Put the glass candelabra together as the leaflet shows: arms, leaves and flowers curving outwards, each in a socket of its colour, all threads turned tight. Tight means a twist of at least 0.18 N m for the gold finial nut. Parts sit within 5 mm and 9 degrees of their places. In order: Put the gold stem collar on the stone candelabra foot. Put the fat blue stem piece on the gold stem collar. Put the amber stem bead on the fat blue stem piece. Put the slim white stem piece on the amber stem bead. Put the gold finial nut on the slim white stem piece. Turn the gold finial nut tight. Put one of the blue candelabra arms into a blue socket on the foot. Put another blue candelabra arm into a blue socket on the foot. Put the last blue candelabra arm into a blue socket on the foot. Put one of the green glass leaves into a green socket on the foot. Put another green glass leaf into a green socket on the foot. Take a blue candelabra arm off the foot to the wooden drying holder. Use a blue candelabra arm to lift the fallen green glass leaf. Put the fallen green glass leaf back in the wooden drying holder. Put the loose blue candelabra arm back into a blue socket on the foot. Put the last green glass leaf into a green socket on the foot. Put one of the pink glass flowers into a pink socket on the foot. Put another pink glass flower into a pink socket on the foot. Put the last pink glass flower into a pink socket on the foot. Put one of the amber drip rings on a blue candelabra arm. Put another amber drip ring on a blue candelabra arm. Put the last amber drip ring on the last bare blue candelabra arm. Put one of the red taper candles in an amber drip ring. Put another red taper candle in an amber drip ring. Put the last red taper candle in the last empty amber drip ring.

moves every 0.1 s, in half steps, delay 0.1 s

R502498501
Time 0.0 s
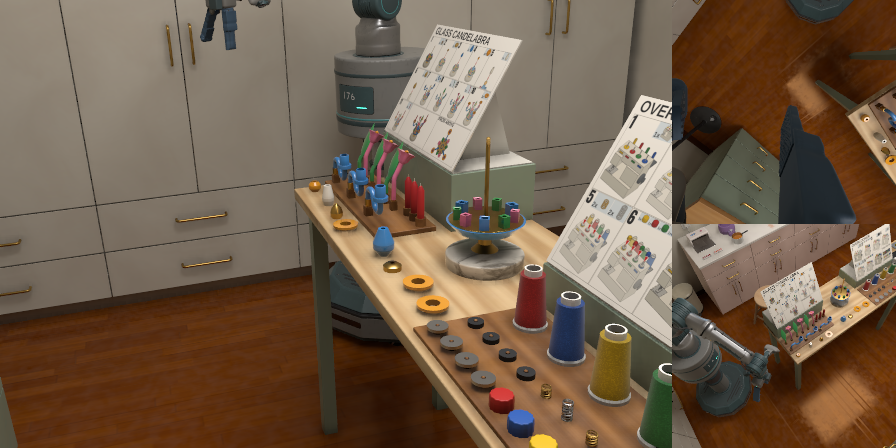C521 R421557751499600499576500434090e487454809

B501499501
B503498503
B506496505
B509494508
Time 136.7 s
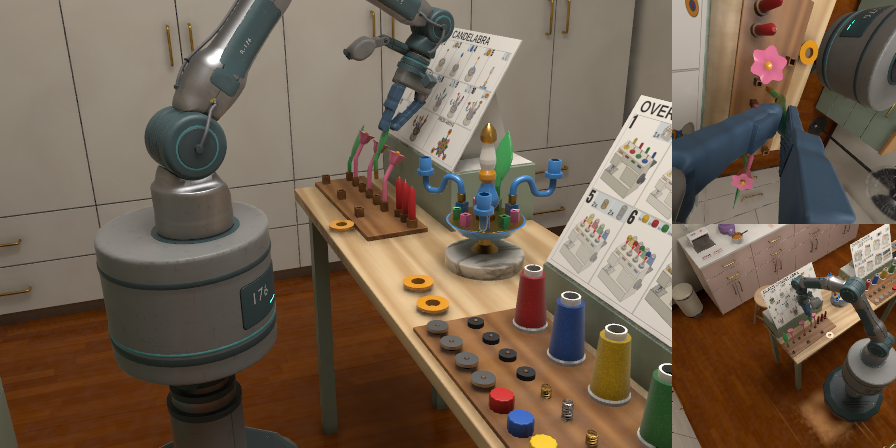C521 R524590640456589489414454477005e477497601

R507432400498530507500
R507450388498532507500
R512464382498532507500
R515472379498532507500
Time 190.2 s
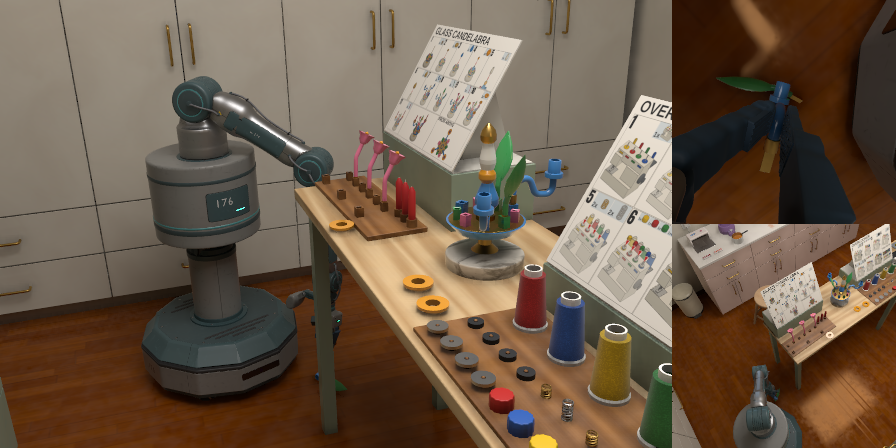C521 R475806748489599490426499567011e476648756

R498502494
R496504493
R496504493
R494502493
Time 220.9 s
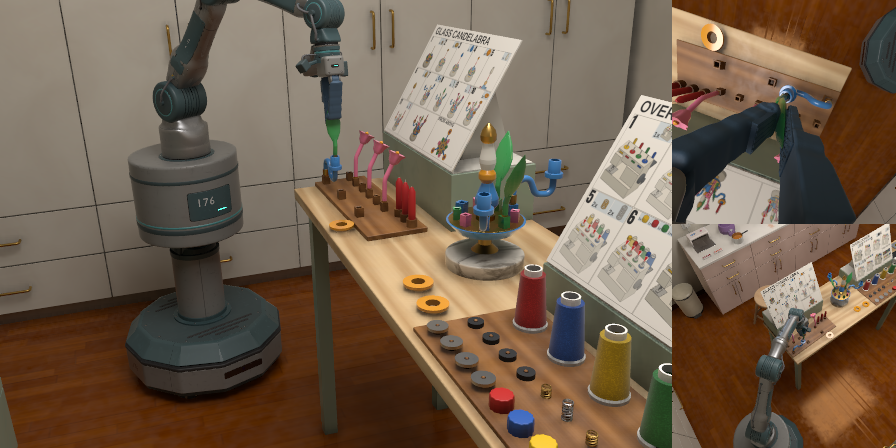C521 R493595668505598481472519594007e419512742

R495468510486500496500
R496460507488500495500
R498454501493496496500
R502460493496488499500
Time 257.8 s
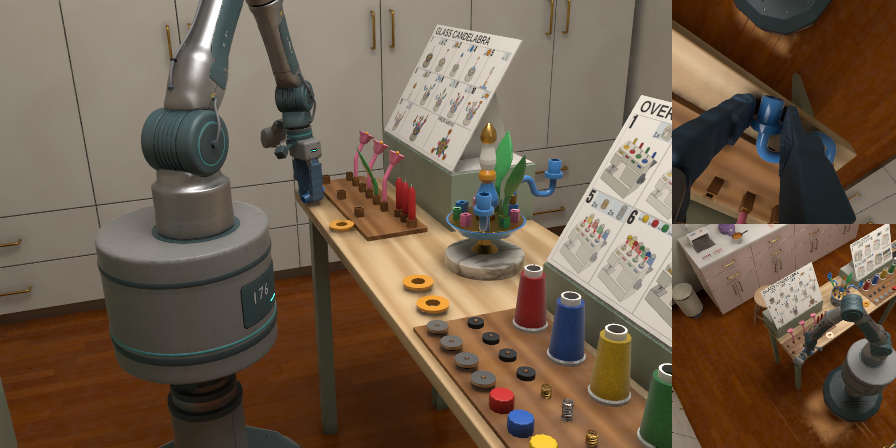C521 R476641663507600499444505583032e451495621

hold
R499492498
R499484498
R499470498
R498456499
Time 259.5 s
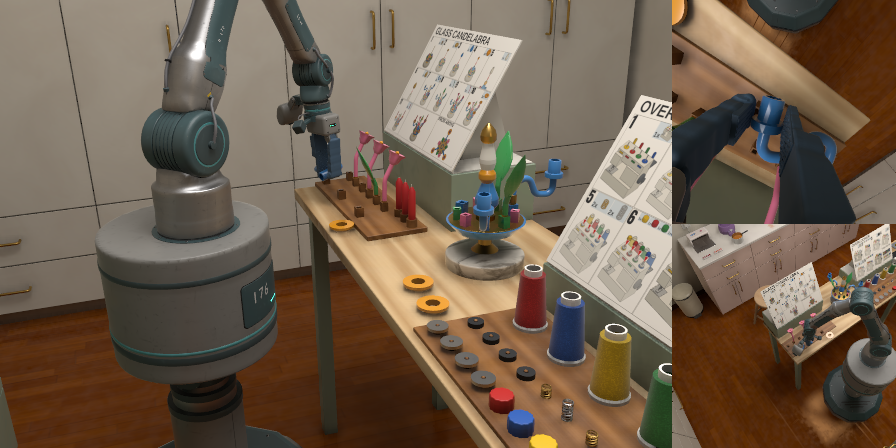C521 R488626660507600499444505583032e451488610

R505464490496520509500
R510442485495532518500
R509430481492540523500
R507424475493544527500
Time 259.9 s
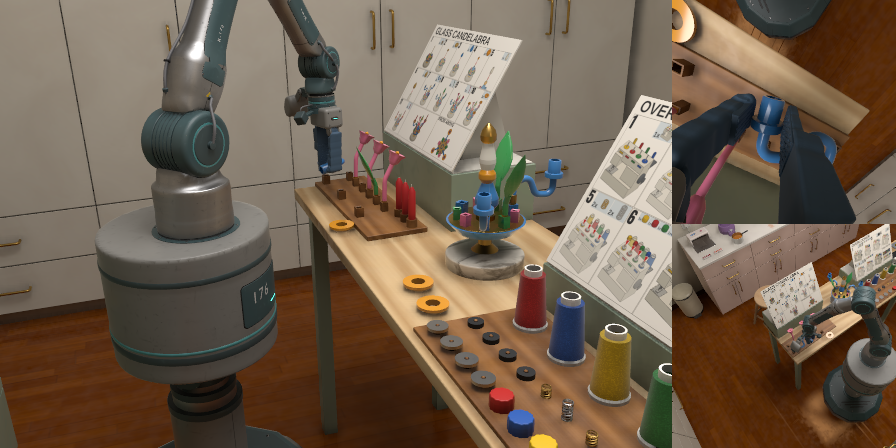C521 R490618657497600496458503591032e451487605

R504426472494544529500
R504428470496544530500
R501434468496544530500
R501440466498544530500
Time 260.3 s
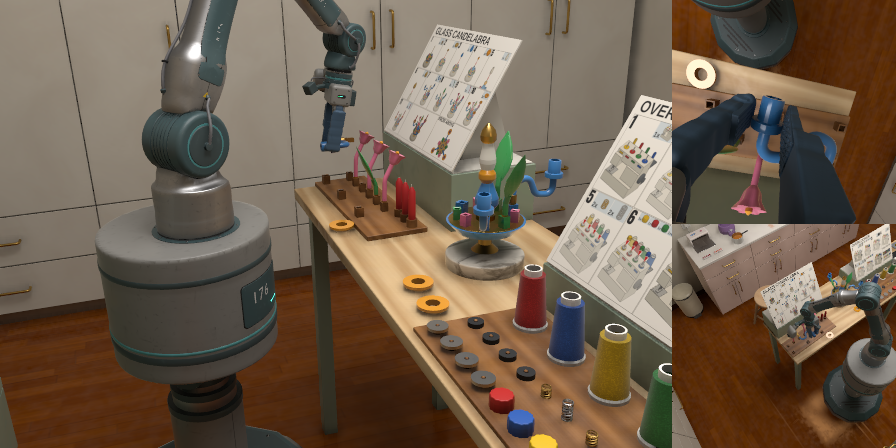C521 R491604652476597497488500599032e454485598

R500444465500544529500
R502450464504544528500
R502458464506544527500
R504466463508544527500
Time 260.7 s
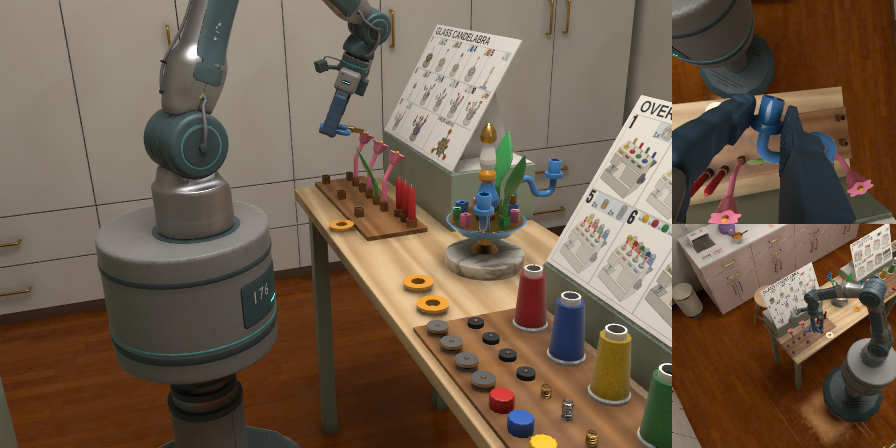C521 R492593645457590509519499598032e455484591

R507470465508544527500
R510476464510544526500
R512482463512544526500
R514486463515544523500
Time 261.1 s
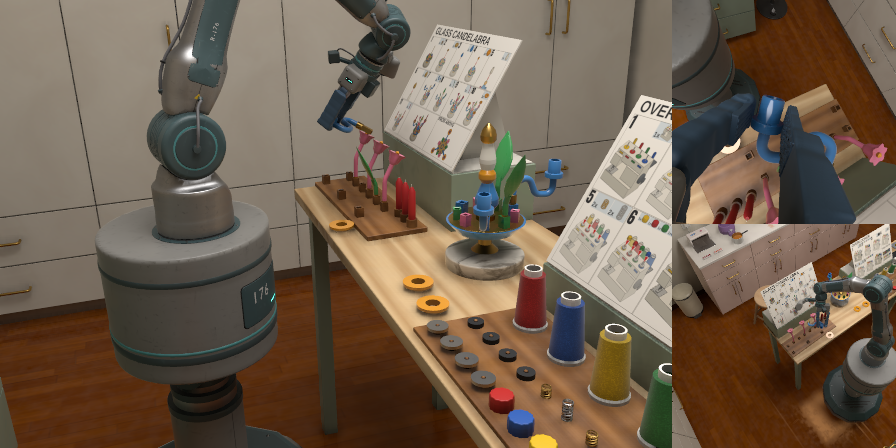C521 R494588637447579530549500587032e458483584

R514490463517544522500
R516494462516544520500
R521498463518544520500
R522500462520544517500
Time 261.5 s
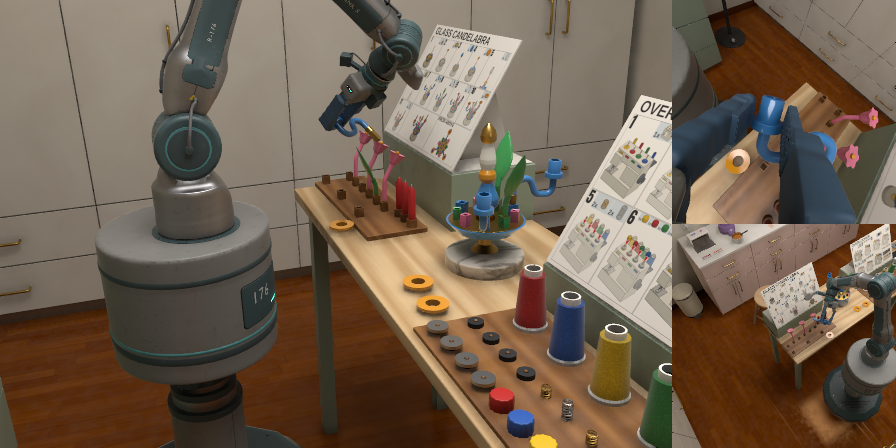C521 R498587630449566555574500568032e460483577

R524500460521544517500
R525502457523544514500
R527504457524544512500
R529506456526544511500
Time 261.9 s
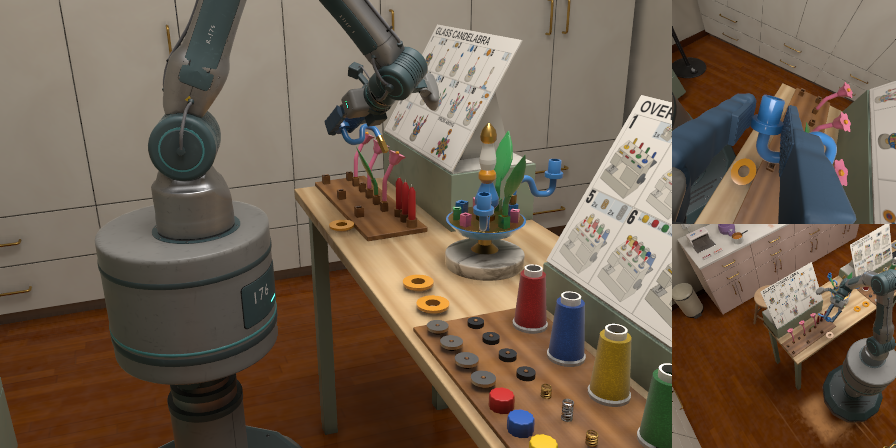C521 R504587622464550579591500541032e464484569

R530506454527544509500
R532506453529544506500
R534506453528544504500
R539504454528544502500
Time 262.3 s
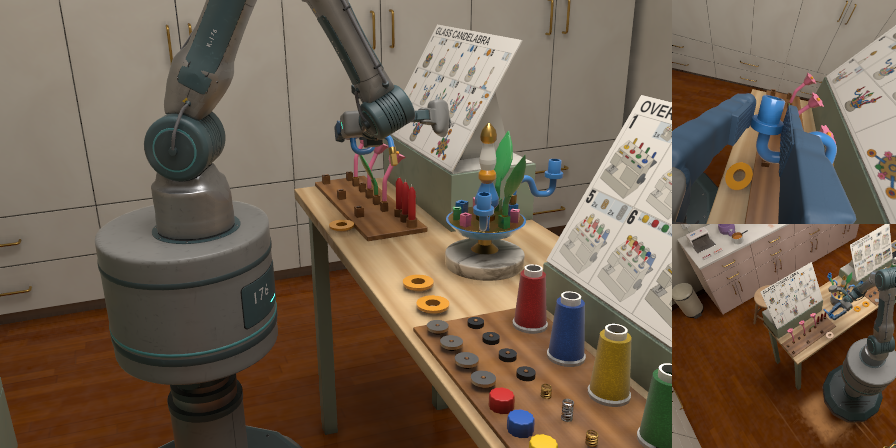C521 R510589612489531595599501511032e471488559

R545504454527544501500
R549502455528546496500
R552502458527546494500
R557498459525546493500
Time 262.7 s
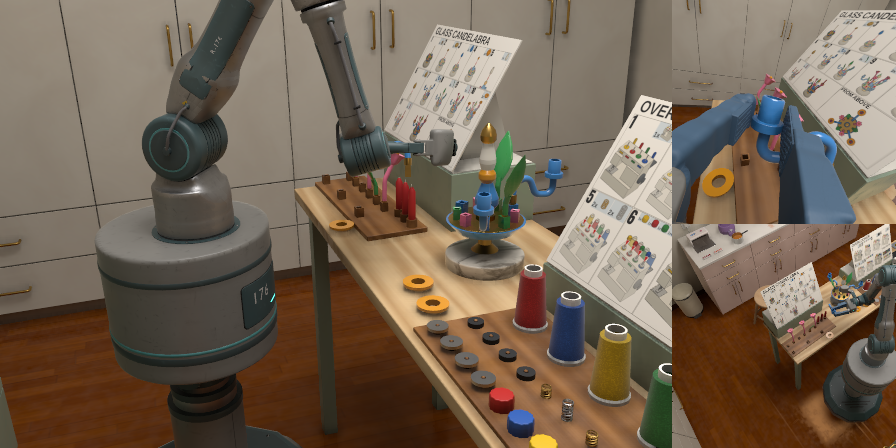C521 R519590603516514598599501484032e477493551

R561498460523548491500
R564496463522548490500
R569494464519548488500
R570492467518548489500
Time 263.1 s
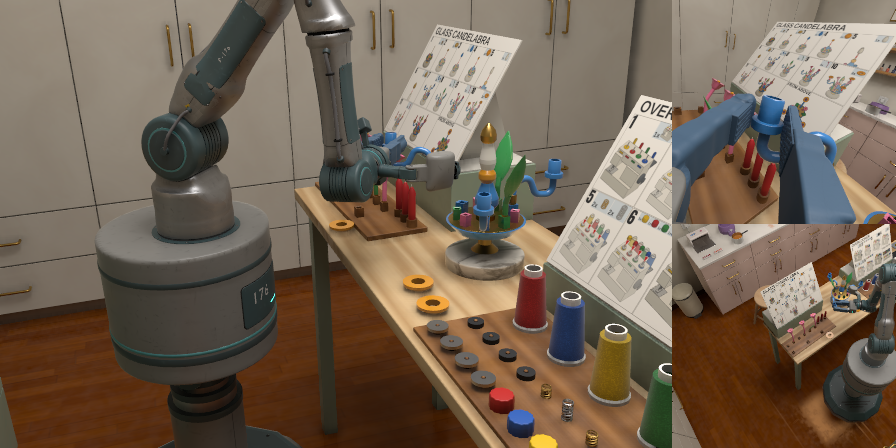C521 R533590594551494586586501449032e487501544

R567492472515546487500
R553494481512536490500
R538494487506524492500
R517494493503514495500
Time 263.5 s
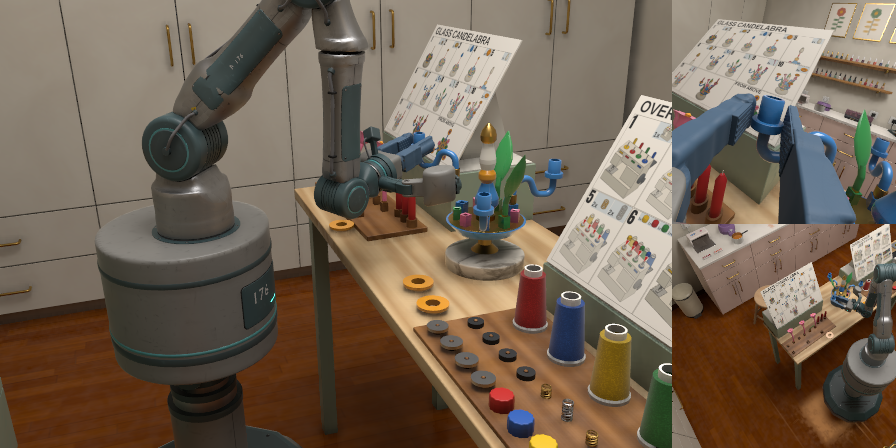C521 R546589589572483567568501427032e493507547

hold
R498496501
hold
hold
hold
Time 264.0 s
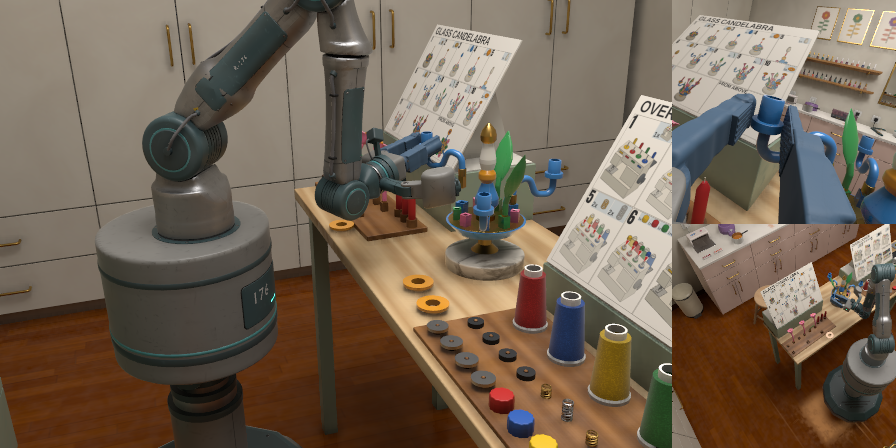C521 R547589588575481564565500424032e494507548

R496498487
R494500471501500502500
R492502459
R493504460498502501500
R494506473
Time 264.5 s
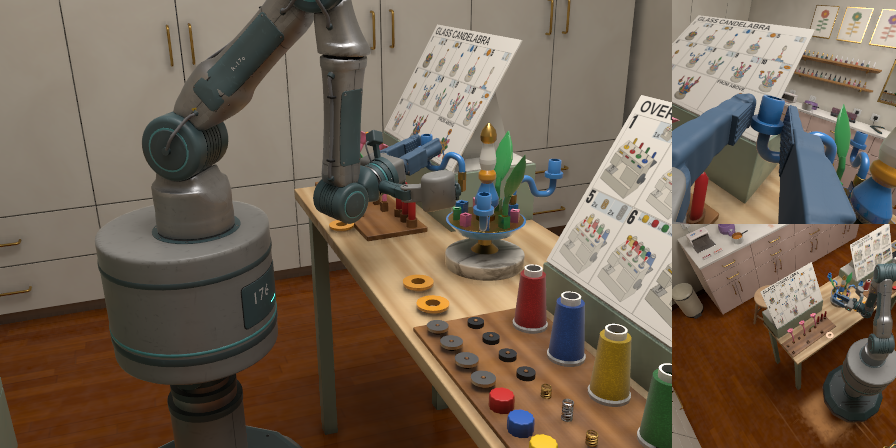C521 R546589583575482564565501424032e493507544

R496510487
hold
hold
R498496501500500500500
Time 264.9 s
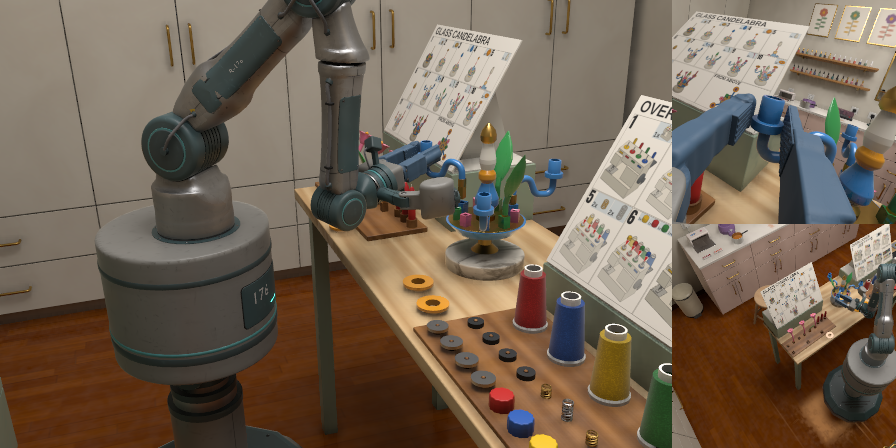C521 R546591579575482563564500424032e493509540

hold
R498498501
R498500501
R498504501
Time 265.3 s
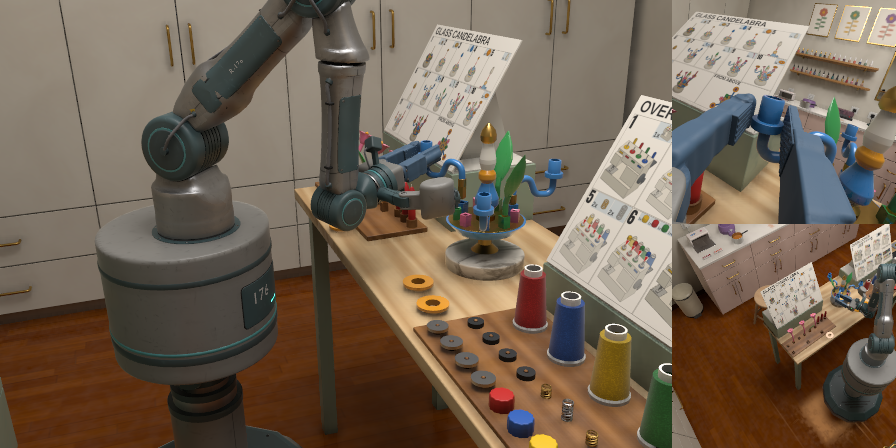C521 R546591579575482563564501424032e493509540

R498508501
R498510501
R498508501
R498508501
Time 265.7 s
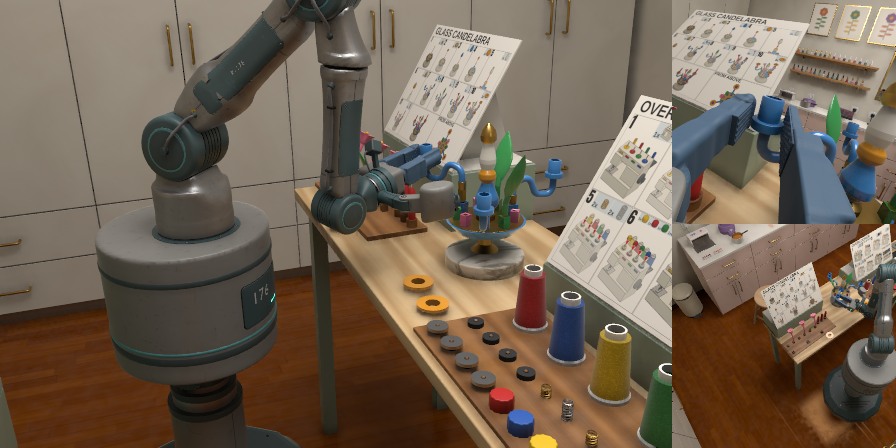C521 R546593579575482563564500423032e494510539

R498506501
hold
hold
hold
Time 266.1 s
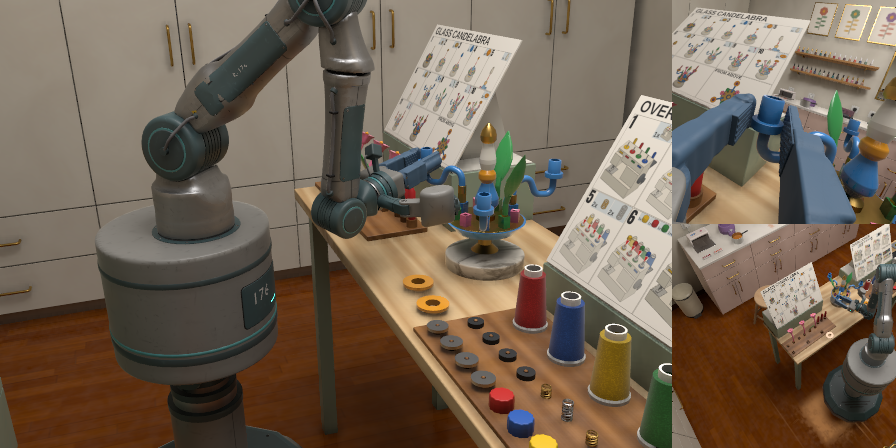C521 R546595579575482563564500424032e495512539

R499506502498502501500
R499516502
R498518501
R498514501
R498506501
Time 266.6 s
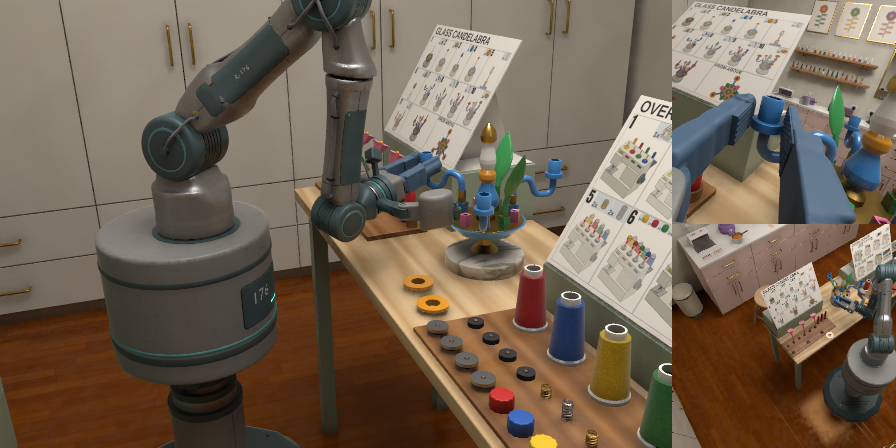C521 R546598579576483563564500423032e498515538

hold
hold
R498498501499500498500
hold
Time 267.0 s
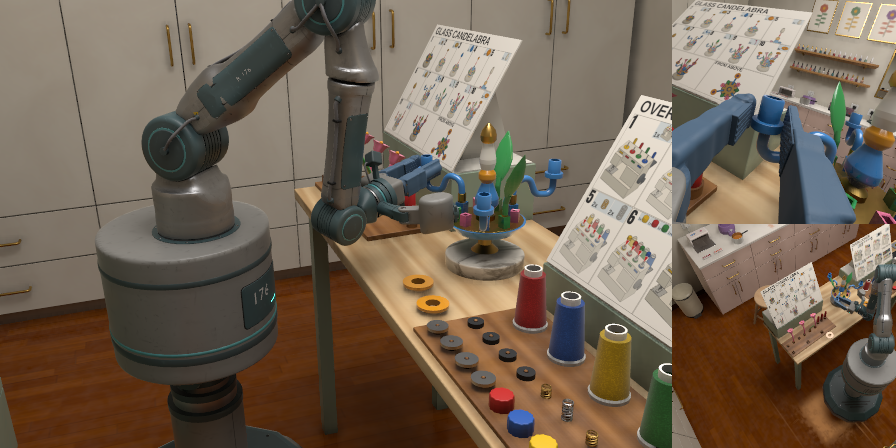C521 R546599579576483563564500423032e498515538

hold
R498498501500500500514
hold
hold
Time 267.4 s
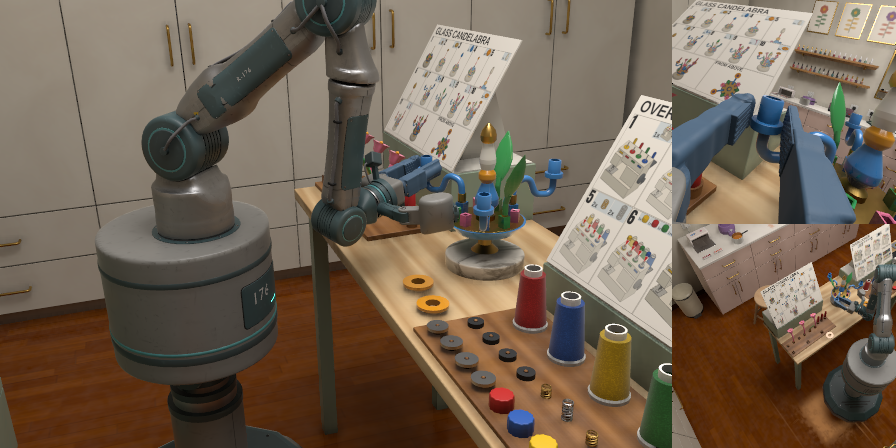C521 R546599579576483563564500423046e498516538

hold
R495498497
R487498491
R473498479
R455496467500498500500
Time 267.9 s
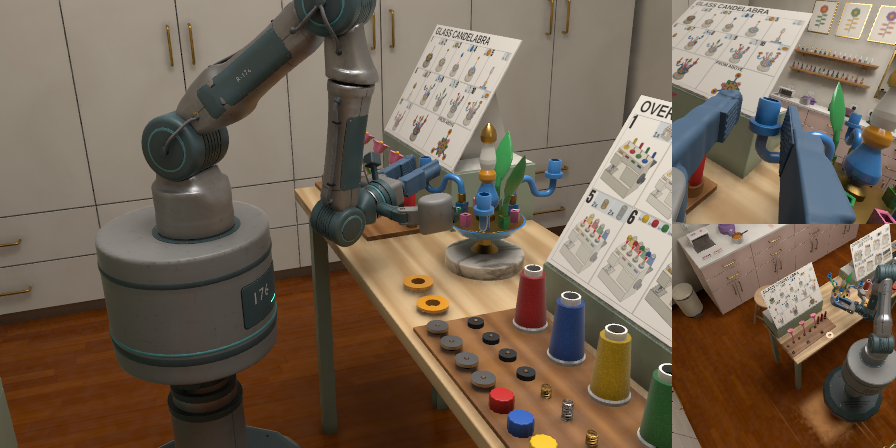C521 R544599578576483563564499423046e497516535

R437488476495482504500
R421476502488458510500
R413468529481436514500
R406466544475424515500
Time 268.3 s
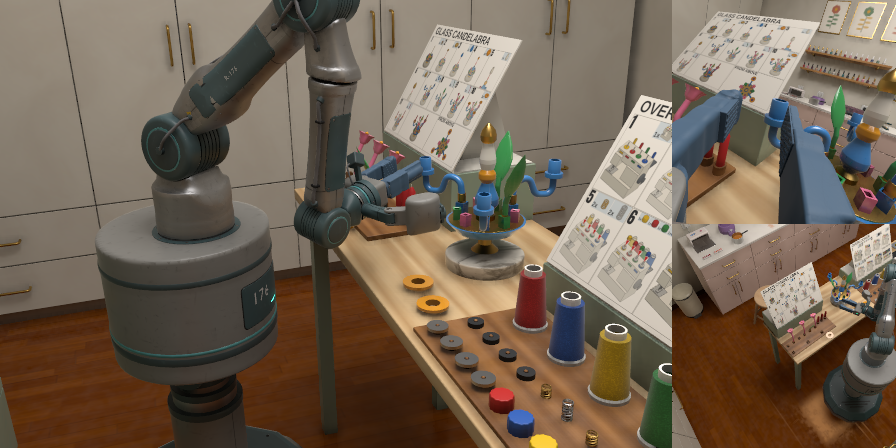C521 R531596575564489576577499436046e485507529

R406468548469416515500
R407468547466414512500
R411470546465414508500
R415472545465416502500
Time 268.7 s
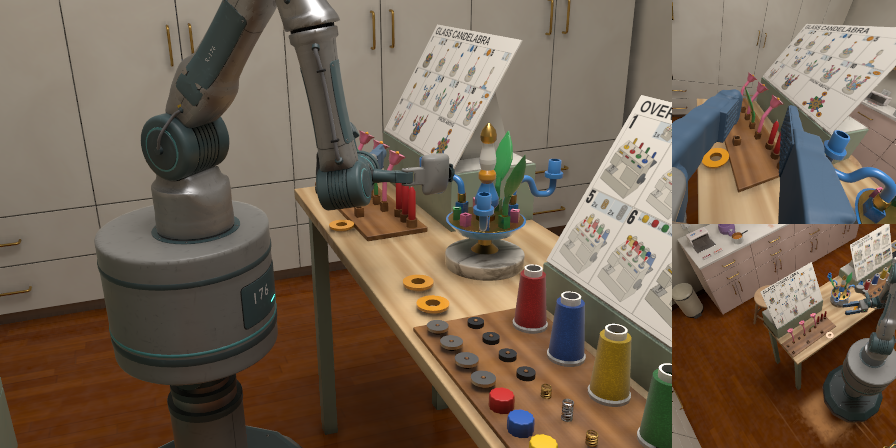C521 R513590584513512598599500487046e473493541

R421474544466414497500
R429478541467414493500
R436482539470416490500
R446488538471418487500
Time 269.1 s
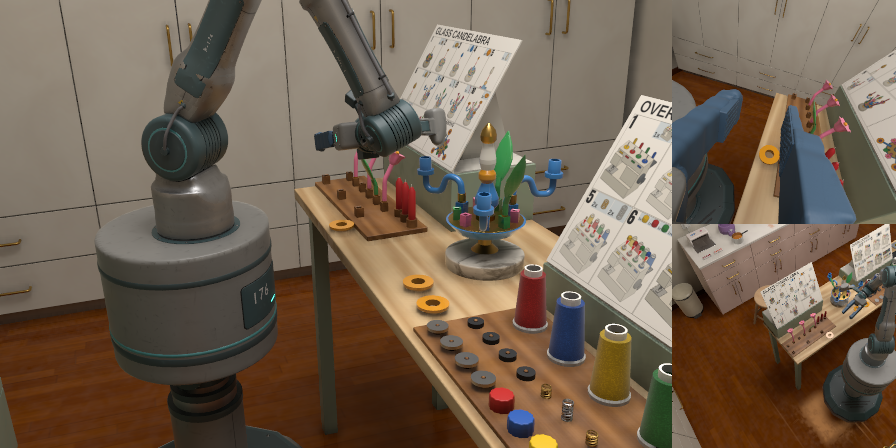C521 R498585593458535584590501545046e469487558

R458494535473420485500
R470500534476422482500
R480504533477422479480
R489510534479422477500
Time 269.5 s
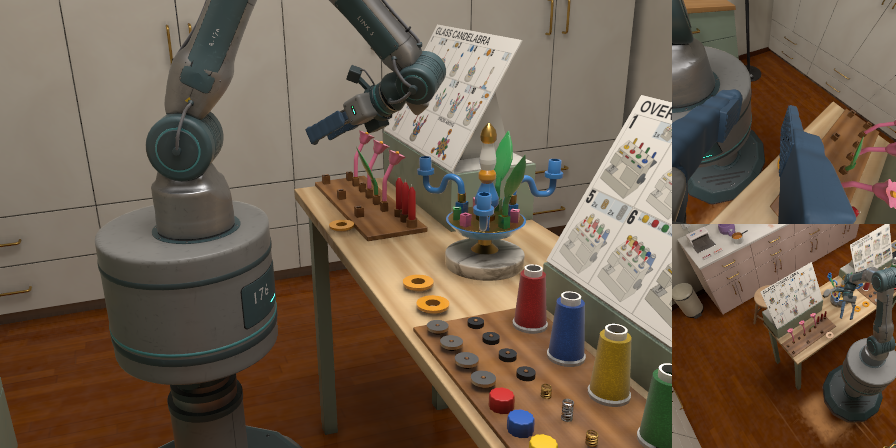C521 R491585600427554541552506585046e468486573

R499514534482420474500
R507520533485416471500
R516522535489414468500
R519522536493414469500
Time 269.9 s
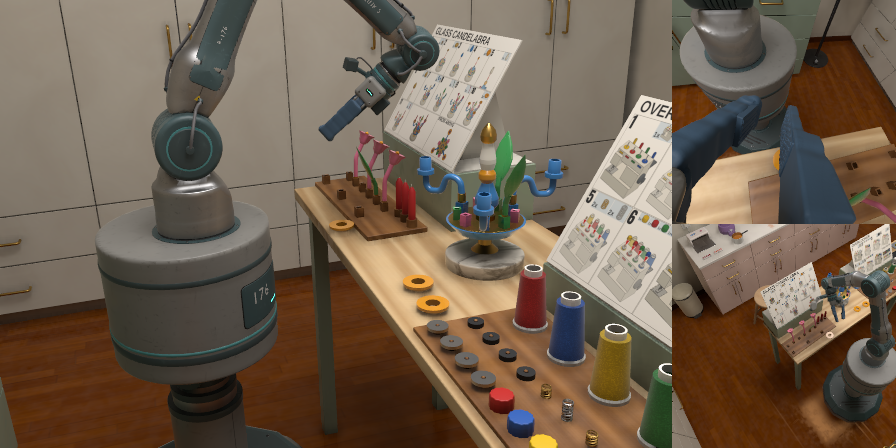C521 R491588607430570489498514599026e465487588

R520522534497414468500
R522520533503414468500
R520518534508412469500
R519516536513412471500
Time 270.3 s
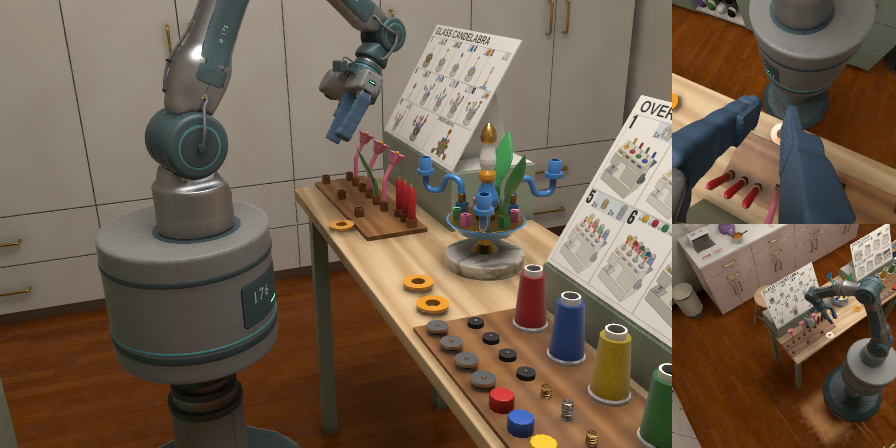C521 R496593615466582454445522580026e456485596

R518514541515412473500
R518512543520410476500
R518514547523410479500
R516514549529410483500
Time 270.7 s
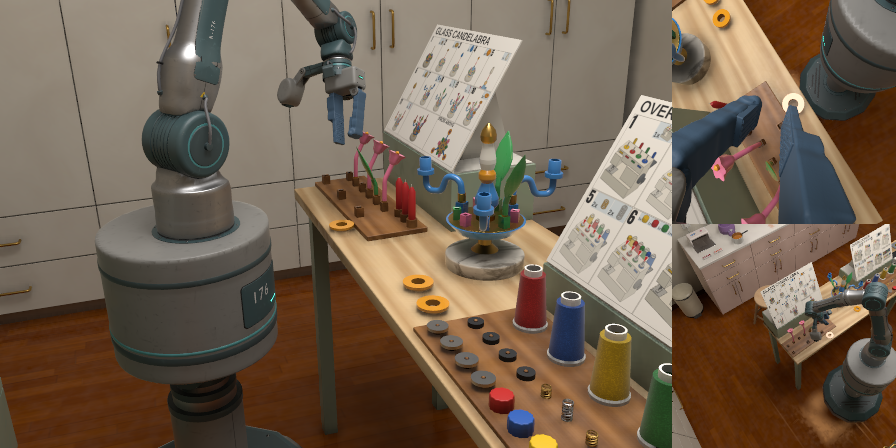C521 R500596624512589456411529535026e443481593

R515512554530414487500
R513510552529420492500
R511510545524436495500
R509508531518454499500
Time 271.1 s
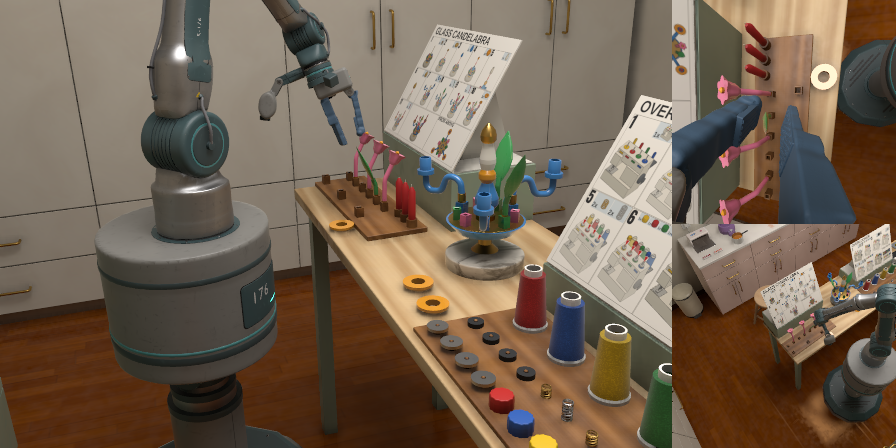C521 R503599633535592484407534491026e436478585

R505504517513474501500
R500498508506488500500
R498496501502498499500
hold
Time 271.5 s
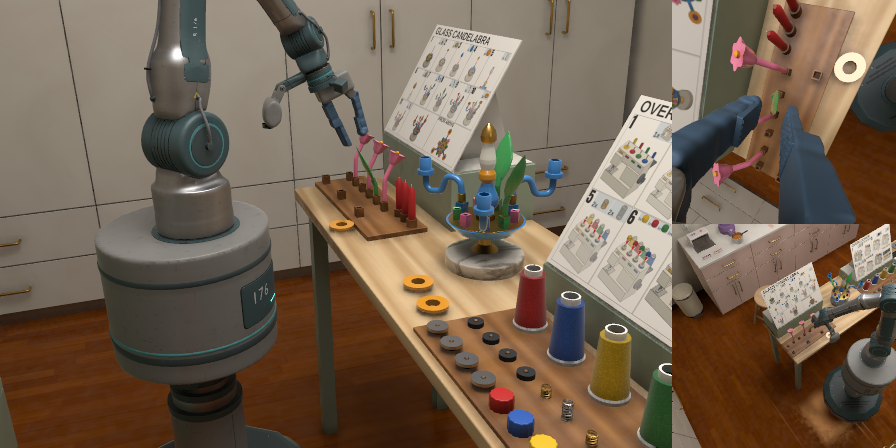C521 R505600638538593501411537472026e435478582

hold
R498498499
hold
R502506499
R508518500500502500500
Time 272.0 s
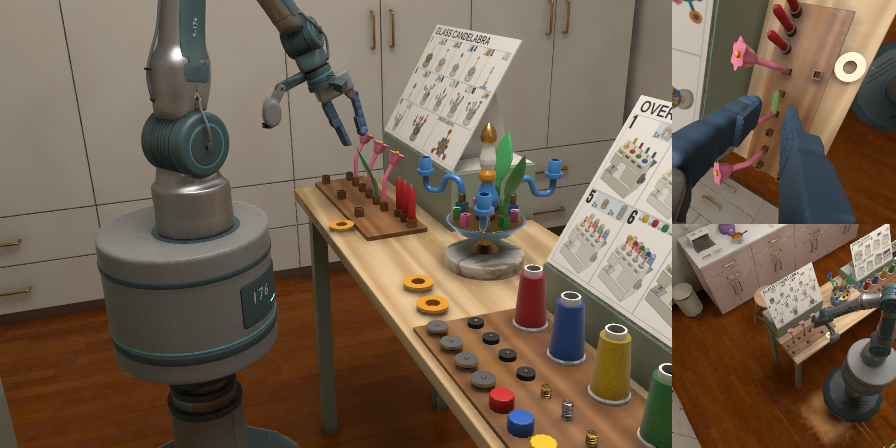C521 R505600638538593501411537473026e435478582

R515534502501502502495
R521548507
R523550506
R520542505
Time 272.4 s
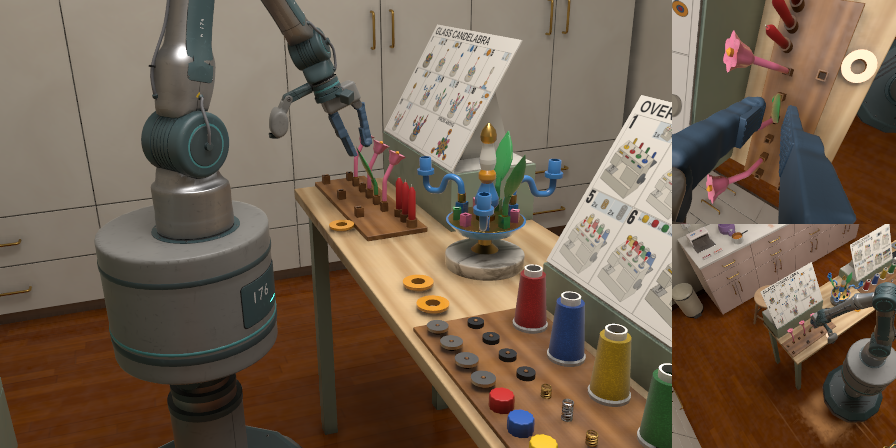C521 R509610639537593501410536474021e442480590

R516530504500500500500
R514520504
R509512504499500502500
hold
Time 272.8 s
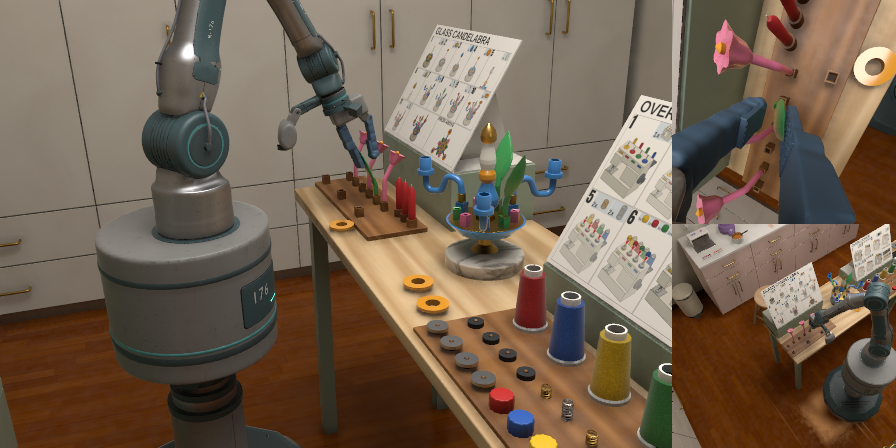C521 R512615640536593501410535474021e447482594

R499498498500500500479
hold
R498498499
hold
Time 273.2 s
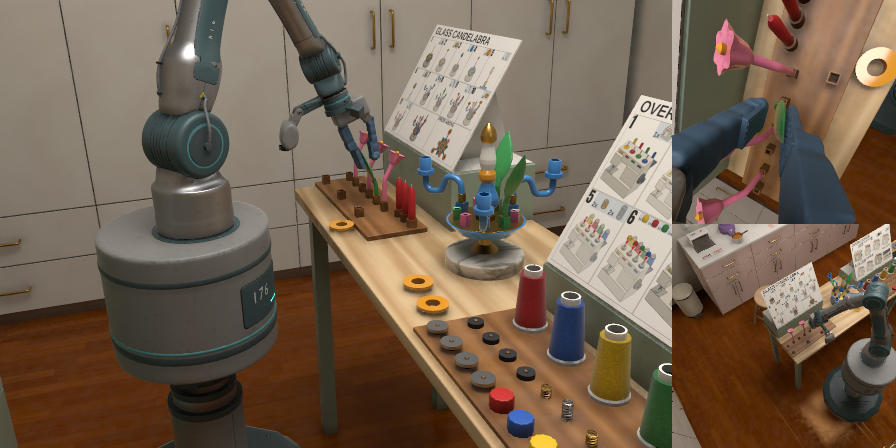C521 R513615640536593500410535474007e448482595

hold
hold
R500496500
R502492501499500502500
R502480501497500505500
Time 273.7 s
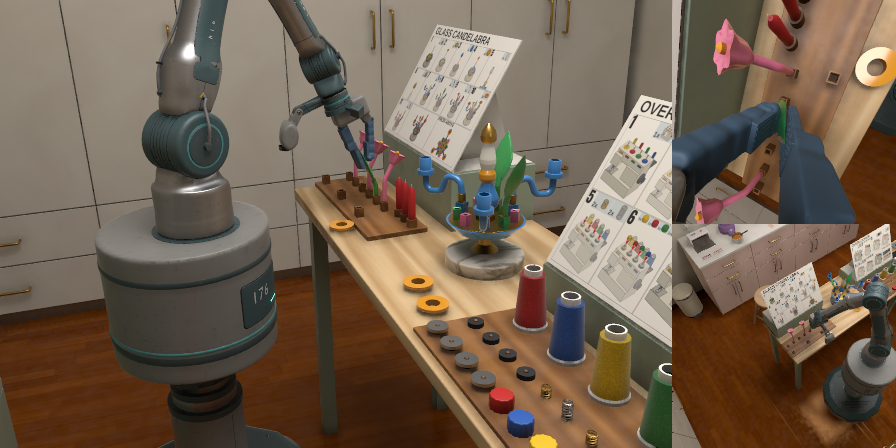C521 R513615641536593500410534473007e448482595

R500466500
R498452499
R494446495
R490450480501502502500
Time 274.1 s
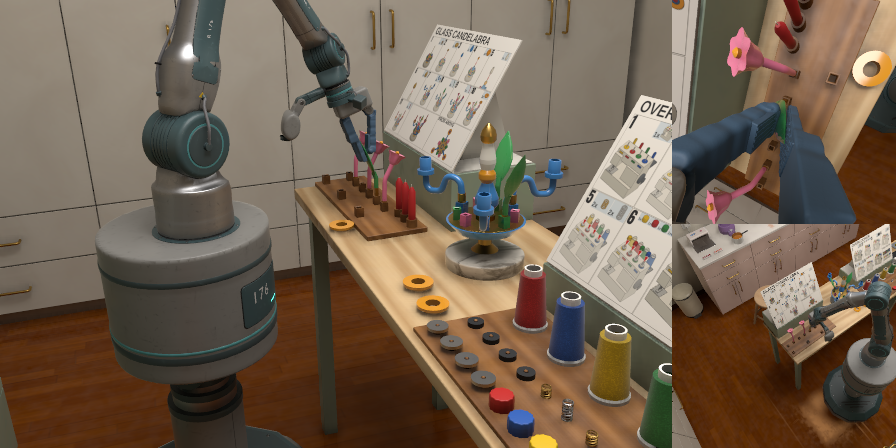C521 R513608641534594499409532473007e444481590

R483460449500506508500
R484468415499510511500
R489472391498514509500
R501476381496518507500
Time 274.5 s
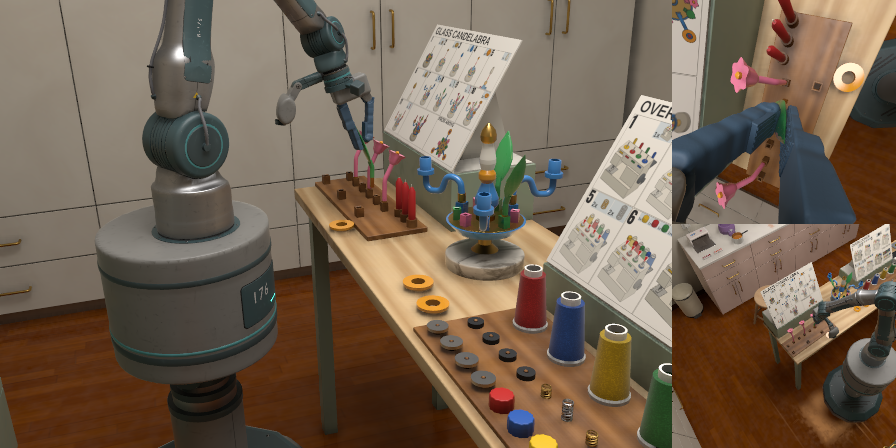C521 R511601632529596498407528476007e439478583

R511478378495518506500
R523478377495520504500
R529476377494520500500
R536474379493520498500
